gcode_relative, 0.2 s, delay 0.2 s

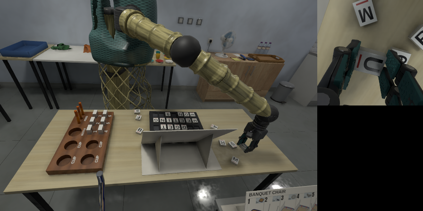R 890 -501 85, 0 -2 -100, -55 83 -1, 41. Base. Camera 504 -1145 705, -15 79 -59, 96 25 9

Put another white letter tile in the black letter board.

G91 G1 X-26.7 Y21.5 Z0.4 A0.3 B0.1 C17.3 S31.3
